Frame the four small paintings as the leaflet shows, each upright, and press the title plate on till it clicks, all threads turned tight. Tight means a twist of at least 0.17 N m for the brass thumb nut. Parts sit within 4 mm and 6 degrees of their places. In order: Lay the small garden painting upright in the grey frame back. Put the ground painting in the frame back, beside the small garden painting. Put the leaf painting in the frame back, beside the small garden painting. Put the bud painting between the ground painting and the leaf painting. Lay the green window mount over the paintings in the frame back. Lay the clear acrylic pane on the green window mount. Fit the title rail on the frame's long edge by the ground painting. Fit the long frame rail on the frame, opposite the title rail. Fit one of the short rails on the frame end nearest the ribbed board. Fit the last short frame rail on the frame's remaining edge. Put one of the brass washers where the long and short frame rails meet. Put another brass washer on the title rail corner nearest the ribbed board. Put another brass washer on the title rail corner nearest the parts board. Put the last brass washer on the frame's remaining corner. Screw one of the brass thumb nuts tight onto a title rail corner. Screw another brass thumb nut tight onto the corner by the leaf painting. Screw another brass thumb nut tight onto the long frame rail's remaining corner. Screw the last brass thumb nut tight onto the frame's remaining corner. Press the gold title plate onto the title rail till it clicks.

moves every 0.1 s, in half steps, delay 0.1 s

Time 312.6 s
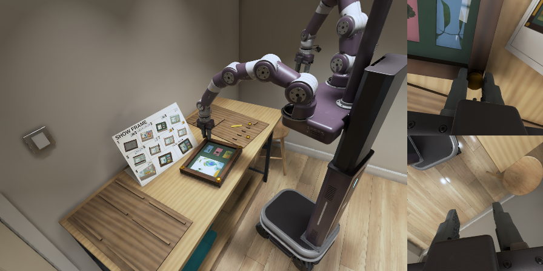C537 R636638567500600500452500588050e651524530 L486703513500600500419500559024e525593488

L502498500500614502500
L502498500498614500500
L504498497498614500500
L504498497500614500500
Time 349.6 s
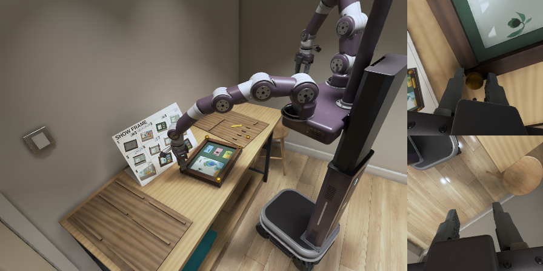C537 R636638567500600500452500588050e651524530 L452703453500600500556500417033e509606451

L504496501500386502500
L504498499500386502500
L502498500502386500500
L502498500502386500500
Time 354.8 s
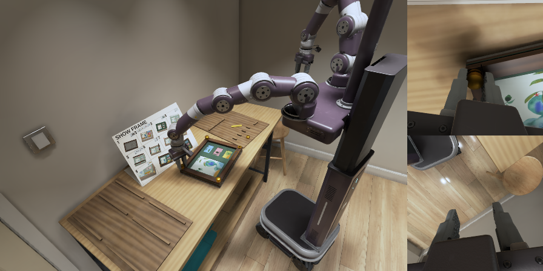C537 R636638567500600500452500588050e651524530 L452703453500600500587499549024e509606451

L502498500498614502500
L502498500498614500500
L502498500500614500500
L502498500500614500500
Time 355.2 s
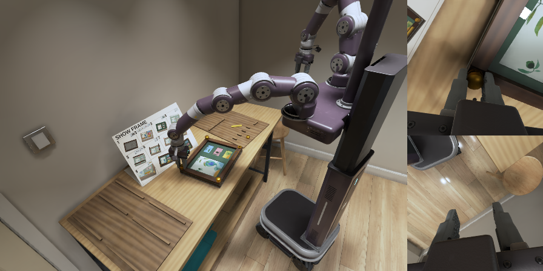C537 R636638567500600500452500588050e651524530 L452703453500600500593500464024e509606451

L502498500500610500500
L502498500500594500500
L504498499500572502500
L504498499500540502500
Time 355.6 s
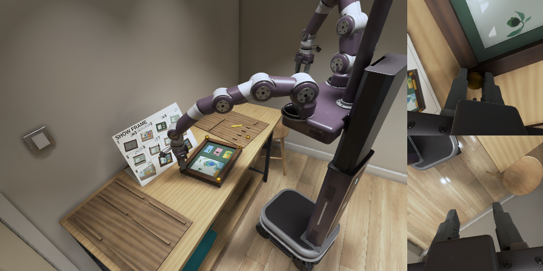C537 R636638567500600500452500588050e651524530 L452703453500600500538500408024e509606451

L504498499500512500500
hold
hold
L504498499500500500510
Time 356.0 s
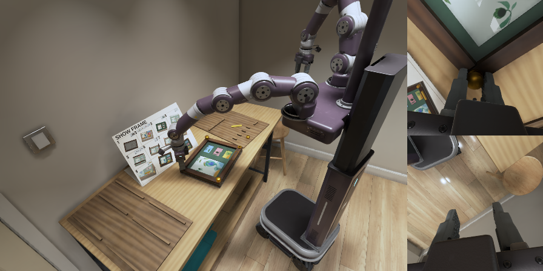C537 R636638567500600500452500588050e651524530 L452703453500600500521500402024e509606451

L504498499500500500509
L502496500
hold
L502496500500488500500
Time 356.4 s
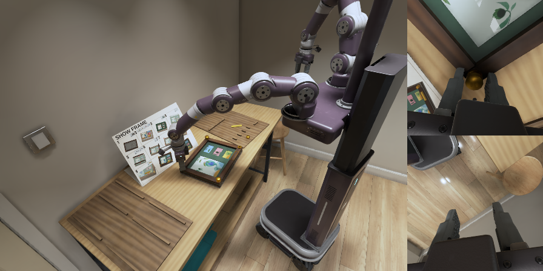C537 R636638567500600500452500588050e651524530 L452703453500600500521500402033e509606451

L502498500500464500500
L502498500500434500500
L502496500500406500500
L502496500500392500500
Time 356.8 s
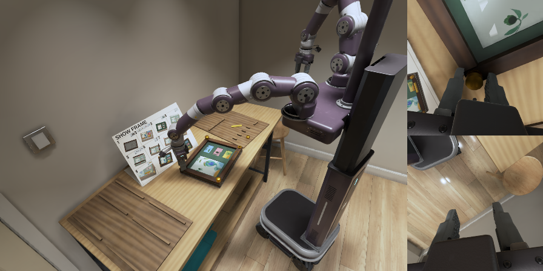C537 R636638567500600500452500588050e651524530 L452703453500600500547500412033e509606451

L502496500500388500500
L502496502500386502500
L502498502500386502500
L504498499502386500500
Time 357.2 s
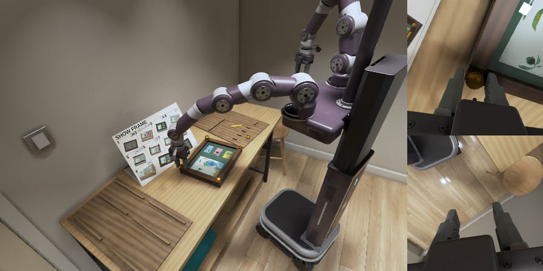C537 R636638567500600500452500588050e651524530 L452703453500600500598500478033e509605451

L504498499502386500500
L502496500500386500500
L502496500500386500500
L502498500502386500500
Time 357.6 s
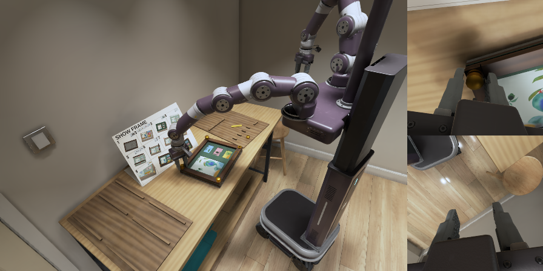C537 R636638567500600500452500588050e651524530 L452703453500600500585500552033e509605451

L504498499502386500500
L504496499500386500500
L502496500500386500500
L502496500502386502500
